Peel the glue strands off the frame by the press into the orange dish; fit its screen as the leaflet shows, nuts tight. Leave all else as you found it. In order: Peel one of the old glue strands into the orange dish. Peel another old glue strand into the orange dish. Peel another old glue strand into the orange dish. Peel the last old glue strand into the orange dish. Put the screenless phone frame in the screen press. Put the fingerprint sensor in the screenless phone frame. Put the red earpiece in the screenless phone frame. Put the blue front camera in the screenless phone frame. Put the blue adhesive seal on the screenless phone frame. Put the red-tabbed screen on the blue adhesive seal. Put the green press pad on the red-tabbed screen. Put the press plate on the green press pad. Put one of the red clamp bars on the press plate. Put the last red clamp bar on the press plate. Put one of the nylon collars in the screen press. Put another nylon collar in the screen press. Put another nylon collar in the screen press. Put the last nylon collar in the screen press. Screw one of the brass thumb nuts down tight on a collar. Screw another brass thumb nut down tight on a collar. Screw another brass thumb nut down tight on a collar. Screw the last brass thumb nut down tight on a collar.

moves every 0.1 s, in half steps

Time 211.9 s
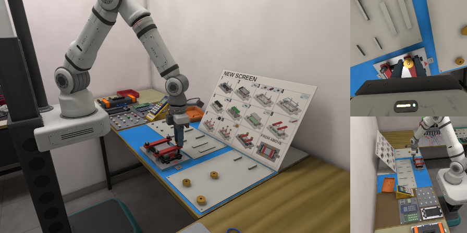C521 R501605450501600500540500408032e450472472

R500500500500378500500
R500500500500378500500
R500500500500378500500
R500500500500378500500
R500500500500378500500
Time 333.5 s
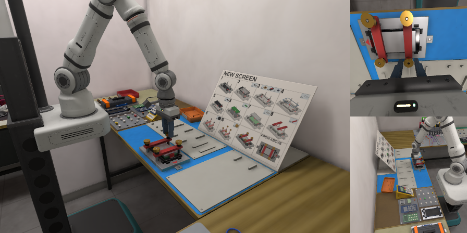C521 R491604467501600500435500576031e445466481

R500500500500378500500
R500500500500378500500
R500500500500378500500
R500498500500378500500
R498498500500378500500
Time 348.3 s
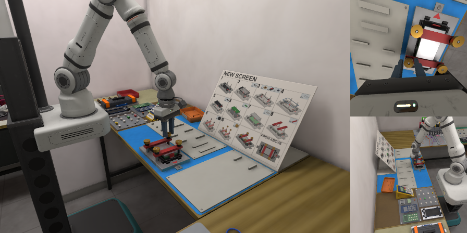C521 R491605467501600500428501431025e445466481

R500500500500622500500
R500500500500622500500
R500500500500622500492
R500500500500622500500
R500500500500622500500
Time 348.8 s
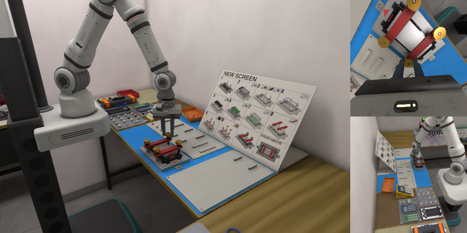C521 R491605467501600500404501528024e445466481

R502500500500622500500
R502500500502622500500
R502500500500622500500
R502500500500622500500
R502500500500622500500
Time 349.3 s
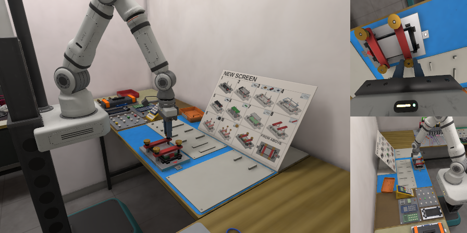C521 R490605467500600500476501597024e445466481

R502500500500622500500
R502500500500622500500
R502500498500622498500
R502500498500624498500
R502500498500624500500
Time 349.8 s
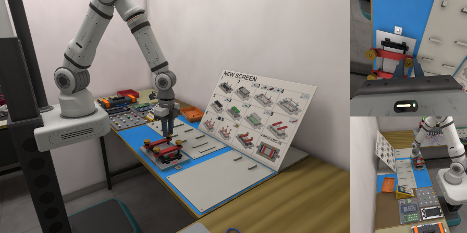C521 R491605468500600500572500570024e445466481

R502500498500622500500
R502500498500622500500
R500500498500622500500
R500500498500622500500
R500500498500622500500
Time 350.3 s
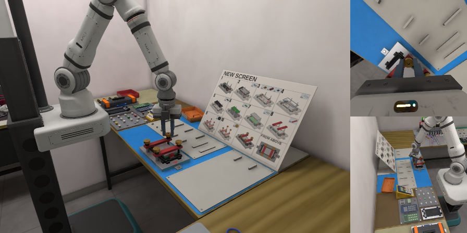C521 R491605468500600500596500473024e445466481

R500500498500622500500
R500502498500622500500
R500502498500622500500
R500502498500622500500
R500502498500614500510
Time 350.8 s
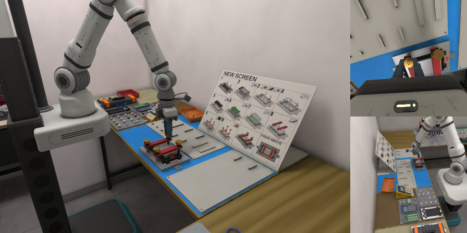C521 R491605467500600500524500403024e445466481

R500502500500576500507
R500500500500534500500
hold
hold
hold
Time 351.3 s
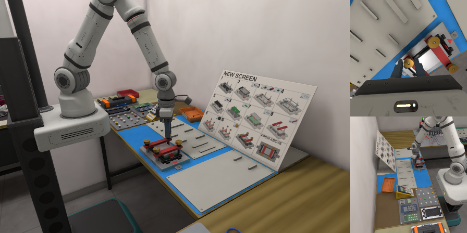C521 R491605467501600500490500400031e445466481

R500500500500452500500
R500500500500406500500
R500500500500380500500
R500500500500378500500
R500500500500378500500
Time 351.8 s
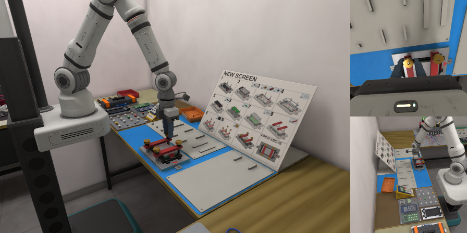C521 R491605467500600500558500418031e445466481

R498500500500378500500
R500500500500378500500
R500500500500378500500
R500500500500378500500
R500500500500378500500
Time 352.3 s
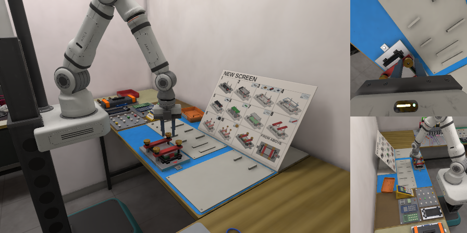C521 R491605467500600500600500509031e445466481

R500500500500378500500
R500500500500378500500
R500500500500378500500
R500500500500378500500
R500498500500378500500
